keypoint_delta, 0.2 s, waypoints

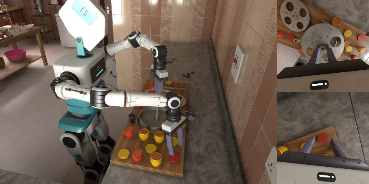R 173 726 685, 13 99 -11, -68 0 -74, 69. L 108 610 988, 0 100 0, 30 0 -95, 27. Base. Camera 832, -1 51 86, 100 1 0

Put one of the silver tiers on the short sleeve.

R500504500500500500500500500 L500500500492500526508500474 B500500500
